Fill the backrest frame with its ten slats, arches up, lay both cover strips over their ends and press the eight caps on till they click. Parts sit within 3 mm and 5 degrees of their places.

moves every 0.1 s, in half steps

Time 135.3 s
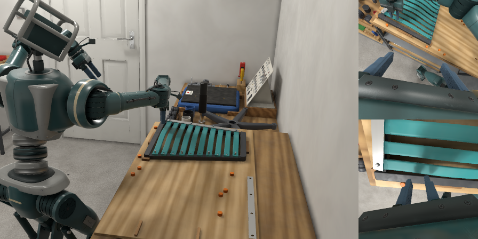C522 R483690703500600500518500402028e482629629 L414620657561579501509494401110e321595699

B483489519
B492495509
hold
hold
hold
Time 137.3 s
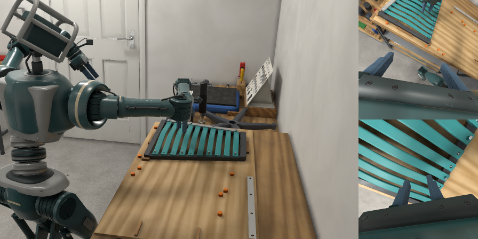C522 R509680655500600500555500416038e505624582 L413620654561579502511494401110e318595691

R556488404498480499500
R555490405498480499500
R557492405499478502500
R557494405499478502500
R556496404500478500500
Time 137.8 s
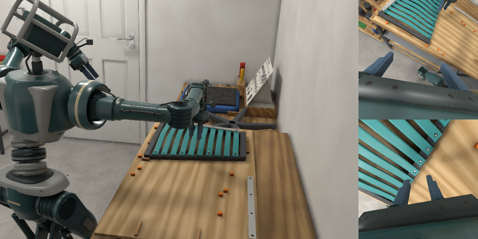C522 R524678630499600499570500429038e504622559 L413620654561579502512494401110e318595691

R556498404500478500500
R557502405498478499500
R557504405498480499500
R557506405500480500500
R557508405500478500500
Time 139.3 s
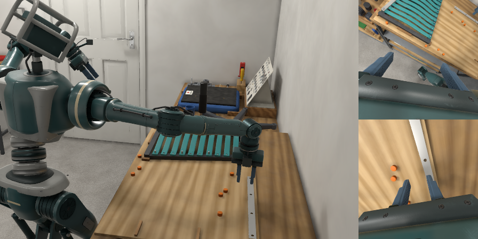C522 R568688556499600499598501478038e497619536 L413620654561579502512494401110e318595691

R539514434500484500500
R526510456500490500500
R512504479
R505500494498498499500
hold
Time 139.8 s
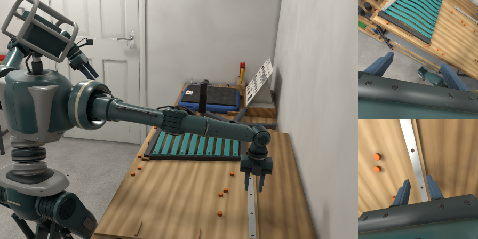C522 R573690548499600499599501485038e500621543 L413620654561579502512494401110e318595691

hold
R500516500
R500536500
R500556500
R500566500
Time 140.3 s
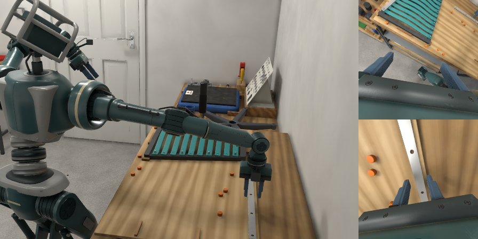C522 R573699548499600499599501485038e501623545 L413620654561579502512494401110e318595691

R500558500
R501540498
R501518498
hold
R500500500
R500500500500500500462
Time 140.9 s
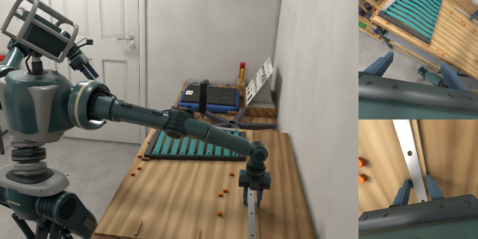C522 R573706548499600499599501485038e502627550 L413620654561579502512494401110e318595691

hold
hold
hold
hold
hold
R500484500
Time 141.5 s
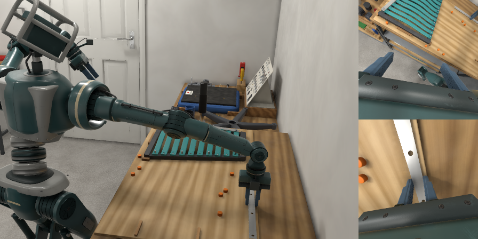C522 R573706548499600499599501485023e502627550 L413620654561579502512494401110e318595691

R499466502
R495446506500502500500
R490438515500506500500
R481450533500516500500
R470468553500524500500
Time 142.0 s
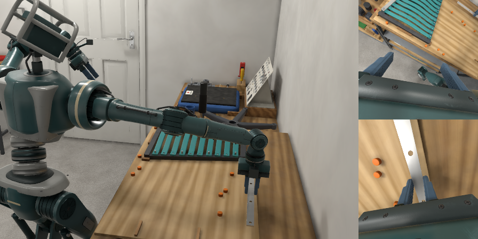C522 R571694551499600499598500480023e499621541 L413620654561579502512494401110e318595691

R462484572502530501500
R455494580503536500500e489496473
R453500583500538500500e492500481
R453500583500538500500e496502492
R454498581502540501500
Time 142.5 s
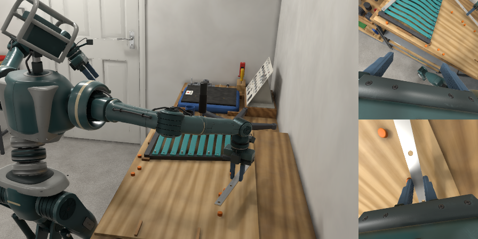C522 R560692571500600499587499451023e496619535 L413620654561579502512494401110e318595691

R455498580502540501500
R455498580500538500500
R455500580500538500500
R455500580500538500500
R454500578502538501500
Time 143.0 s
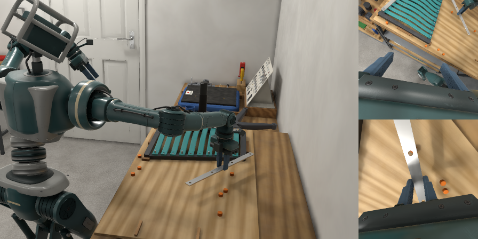C522 R548692592500600499565499424023e498620538 L413620654561579502512494401110e318595691

R455498577502540501500
R457498578500540500500
R455500580500538500500
R454500581500538500500
R454498581500538500500
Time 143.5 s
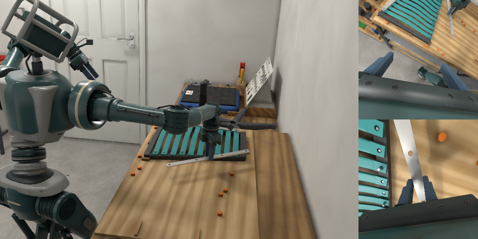C522 R537692610500600499538499407023e501622547 L413620654561579502512494401110e318595691

R454498581500538500500
R454500581502538501500e515504554
R455504577502534501500e511504556
R467510559500526500500e509502546
R479516535500516500500
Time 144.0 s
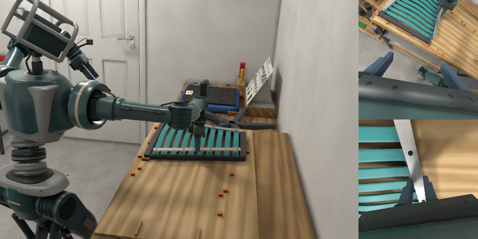C522 R525693632500600499504499400023e505623561 L413620654561579502512494401110e318595691

R493510515
R497504503
R500500500500500500500
hold
hold
R500504500
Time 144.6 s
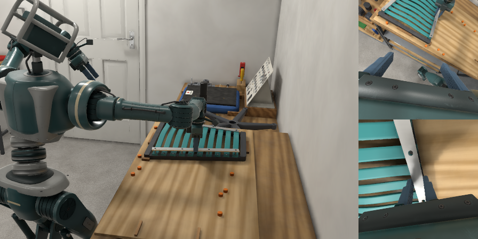C522 R524694634500600499501499400023e505624563 L413620654561579502512494401110e318595691

R500508500
R498512499500502500500
R498512499
R500510500
R500510500
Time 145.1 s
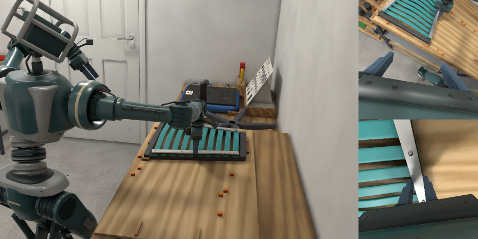C522 R524697634500600499500499400023e505624563 L413620654561579502512494401110e318595691

R500512500
R500510500
hold
hold
R500502500500500500510
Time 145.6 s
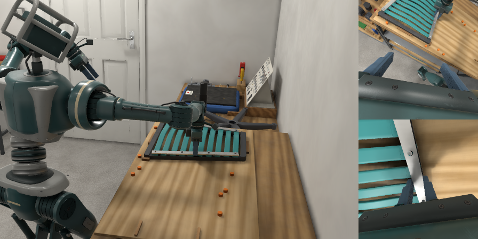C522 R524699634500600499500499400024e505625563 L413620654561579502512494401110e318595691

R500502500500500500505
hold
hold
R500492500
R500478500
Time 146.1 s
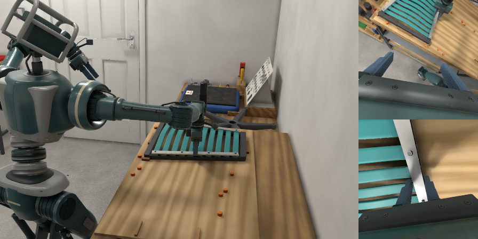C522 R524698634500600499500499400028e505625563 L413620654561579502512494401110e318595691

R503464490500500500504
R505462465500502500500
R511470436
R515484412500504500500
R518494399500504500500
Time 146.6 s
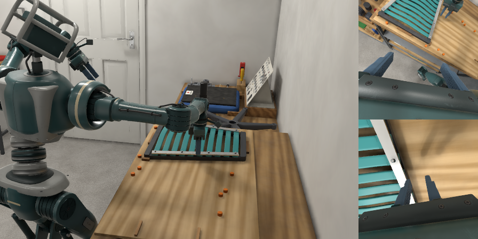C522 R526691619500600499498499400032e503622552 L413620654561579502511494401110e318595691

R519498392500506500500
R519498389
R519500386500504500500
R519500389500506500500
R519498389
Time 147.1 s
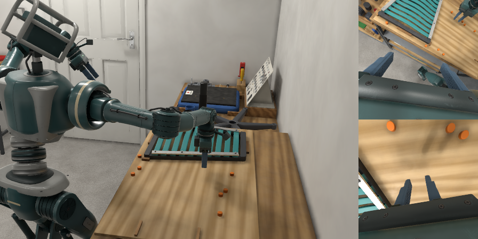C522 R531690590500600500493500400032e493618530 L413620654561579502512494401110e318595691

R519498389497504500500e454492436
R520498387497506500500
R519500389500506500500
R520500387500506500500
R519498389e459496461
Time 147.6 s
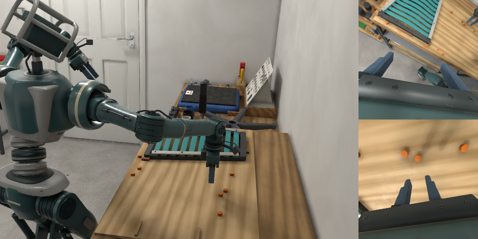C522 R537690561500600500489499401032e481615516 L413620654561579502512494401110e318595692

R520498387500504500500e463500467
R519498389500506500500e466500472
R518498390e475500480
R515498406498504499500
R512500432
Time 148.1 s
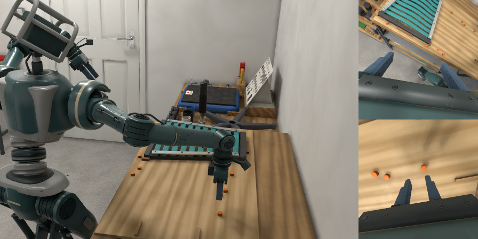C522 R541689534500600500485500401032e473615509 L413620654561579502512494401110e318595691

R506500461500502500500
R503500484
R501500496
hold
hold
R502516501
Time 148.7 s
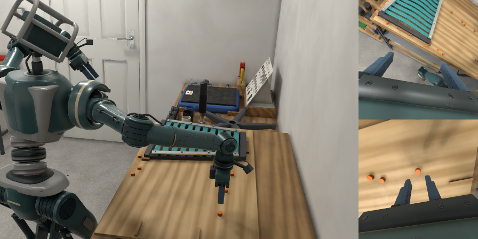C522 R542690531499600500485500401032e472615509 L413620654561579502512494401110e318595691

R502534501
R502554501
R500566500e514520509
R500558500e512522507
R500540500498500499500
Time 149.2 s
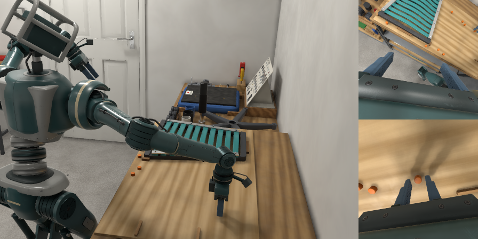C522 R542703531499600500485500401032e475619510 L413620654561579502512494401110e318595691

R500520500
hold
hold
R500498500500500500468
hold
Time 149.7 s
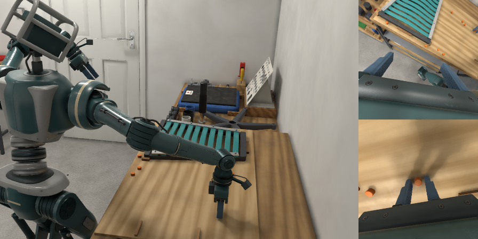C522 R542705531500600499485499401024e476620511 L413620654561579502512494401110e318595692

hold
hold
hold
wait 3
R500484500
R500466500
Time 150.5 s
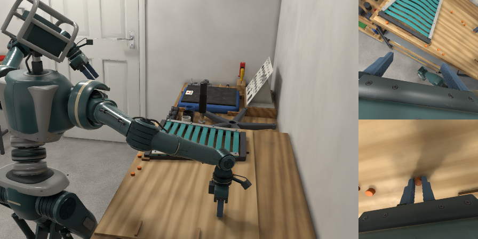C522 R542704531500600499485499401017e476619511 L413620654561579502512494401110e318595692

R498446506
R495438519e485484490
R486448543e494488495
R480468566e502492501
R473484589
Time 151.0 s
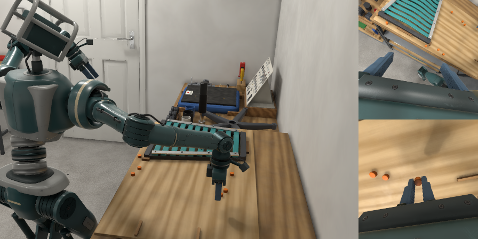C522 R539691539500600499485499401017e473615509 L413620654561579502512494401110e318595692

R468494603
R464498607
R464498607e528502523
R464498607e531512525
R465496609
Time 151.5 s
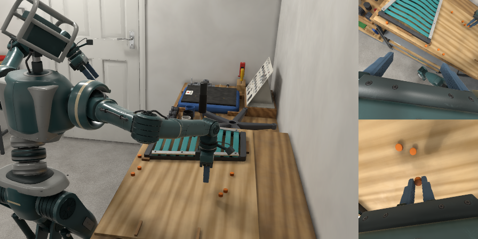C522 R530690566500600499485499401017e479615514 L413620654561579502512494401110e318595691

R465498609
R464498607
R465498609
R465498609
R464498607
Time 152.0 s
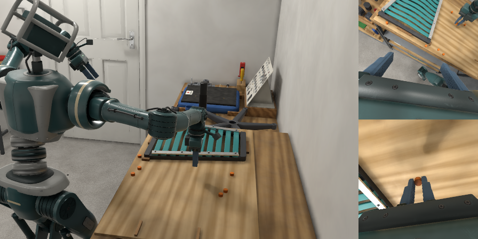C522 R521689594500600499485499401017e491617528 L413620654561579502512494401110e318595692

R464496607
R465496609
R467498607
R466498604
R467496597
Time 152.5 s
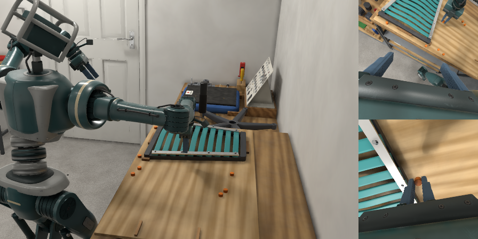C522 R512689620500600499485499401017e502621549 L413620654561579502512494401110e318595692

R475496575
R484498549
R493500525
hold
hold
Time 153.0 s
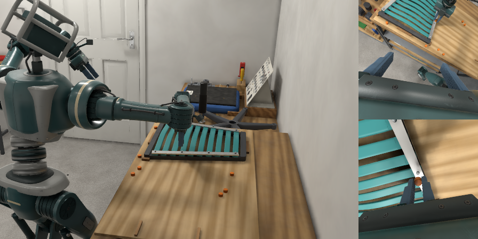C522 R508688634500600499485499401017e504623560 L413620654561579502512494401110e318595692

hold
R504506498
R508514496
R508522496
R504528498
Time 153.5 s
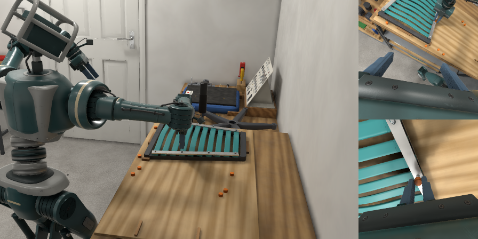C522 R509691634500600499485499401017e504624560 L413620654561579502512494401110e318595692

R500530500
R500528500
R500520500
R501512498500500500510
R500504500500500500506
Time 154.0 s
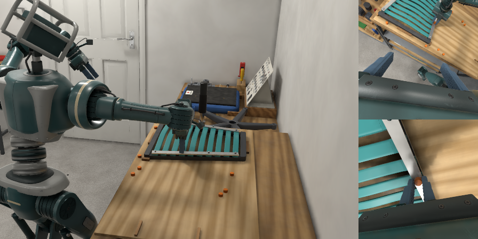C522 R509696634500600499485499401018e504625560 L413620654561579502512494401110e318595692

hold
hold
R500496500
R500486500
R500478500
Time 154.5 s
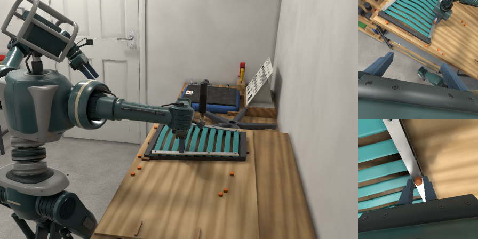C522 R509695634500600499485499401023e504625560 L413620654561579502512494401110e318595692

R500482500
R500492500
R500498500
hold
R500500500500500500477
hold
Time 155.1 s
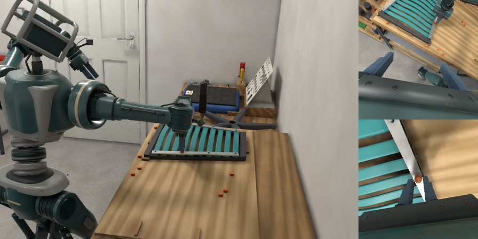C522 R509693634500600499485499401018e504624560 L413620654561579502512494401110e318595692

hold
hold
hold
hold
R500506500
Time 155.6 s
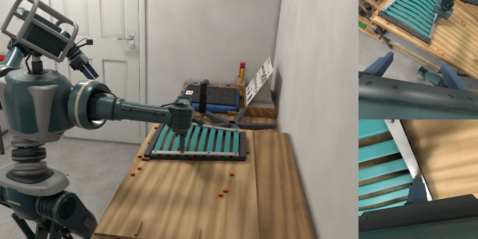C522 R509694634500600499485499401000e504624560 L413620654561579502512494401110e318595692

R500518500
R500530500
R500540497
R500544497
R500544497
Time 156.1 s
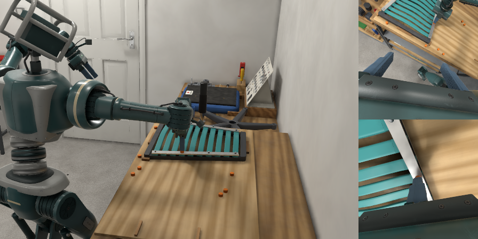C522 R509695634501600500484500401000e504625560 L412620654561579502511494401110e318595692

hold
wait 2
R500530497
R500512497
R504486493
R511458483499500502528
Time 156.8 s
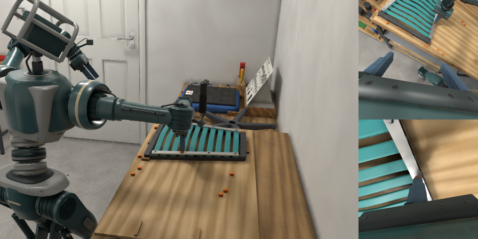C522 R509693633500600499485499401000e504625560 L413620655561579502512494401110e318595692

R522442467
R532446449
R543454432
R552458421
R555466413
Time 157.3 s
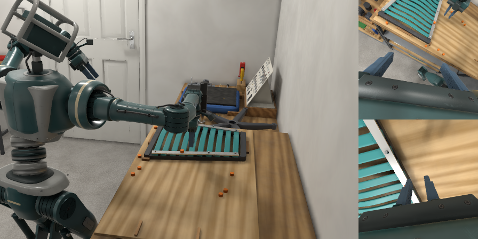C522 R520680617500600499485499401028e501620546 L413620654561579502512494401110e318595692

R558474410e475492436
R559488409e473500442 Le499504502
R559500409
R558512410
R558522410
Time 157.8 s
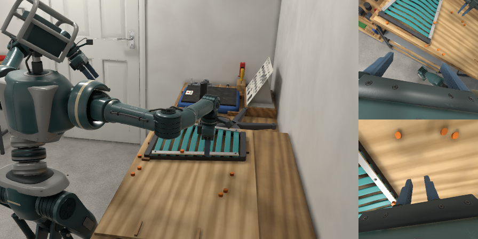C522 R535679593499600499485499401028e494619532 L413620654561579502512494401110e318595692

R558528410
R557534412
R554538415
R549538424
R540530442
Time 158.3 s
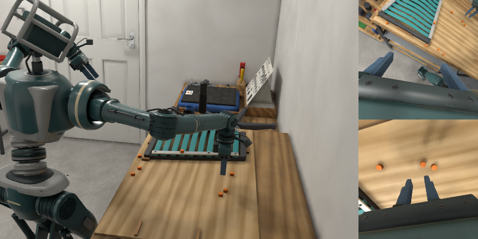C522 R549688572499600499485499401028e491618527 L413620654561579502512494401110e318595692

R525520463
R511510483e500508497
hold
hold
R500500500
R500502500
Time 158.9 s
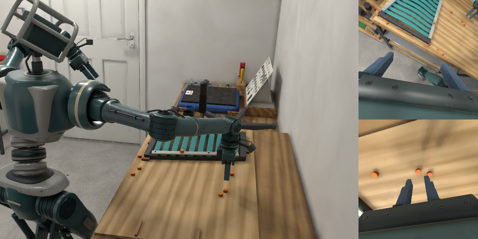C522 R551690568499600499485499401028e491619527 L413620654561579502512494401110e318595692

R500516500
R500532500
R500554500
R502566501
R502558501
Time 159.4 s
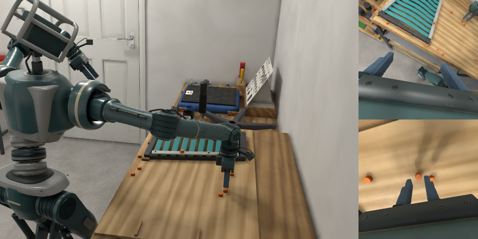C522 R551700568499600499485499401028e493619529 L413620654561579502512494401110e318595692

R500540500
R500518500
R500506500
hold
R498500499500500500472
hold
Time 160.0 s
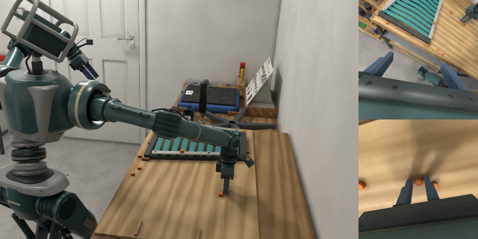C522 R551705568499600499485499401027e494619531 L413620654561579502512494401110e318595692

hold
hold
hold
hold
R500486500
R502468501
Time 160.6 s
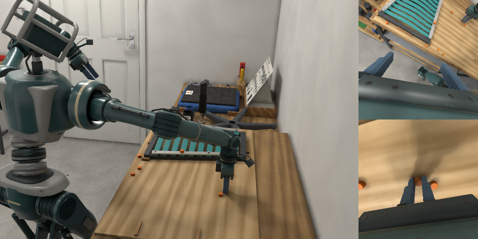C522 R551704568499600499485499401017e494619531 L413620654561579502512494401110e318595692

R499448504
R498440512
R493448533
R489464558
R483480584
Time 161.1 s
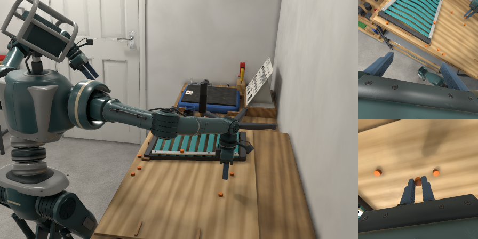C522 R550692575500600499485499401017e493618530 L413620654561579502512494401110e318595692

R483490597
R480496603
R478496606
R478496606
R479496604
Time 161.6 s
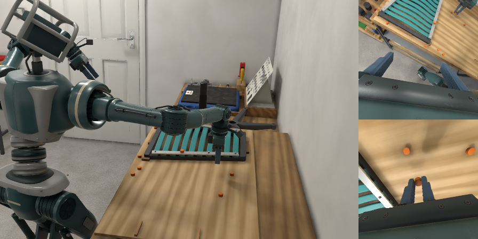C522 R545690601500600498485498401017e500620543 L413620654561579502512494401110e318595692

R479496604
R479496604
R482496601e519504578
R482496594e513498575
R487496572
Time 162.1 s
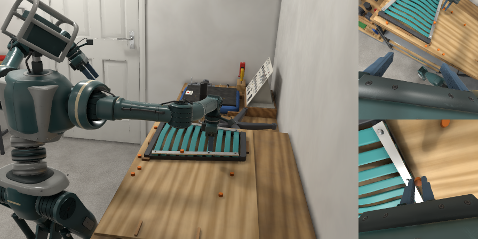C522 R540688628500600498485498401017e505622563 L413620654561579502512494401110e318595692

R490498546
R496500520
hold
hold
hold
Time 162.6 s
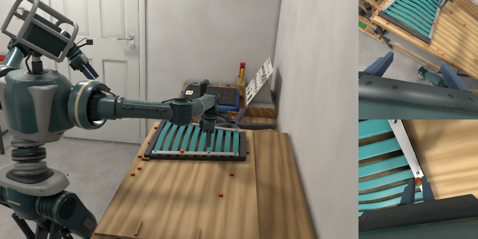C522 R538688634500600499485499401017e505622568 L413620654561579502512494401110e318595692

R503506500
R507514498
R507522498
R506526499
R502528501
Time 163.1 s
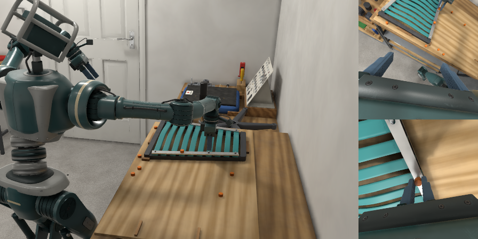C522 R540693634500600499485499401017e505624569 L413620654561579502512494401110e318595692

R500528500
R500520500
R500512500500500500510
R500506500500500500506
hold
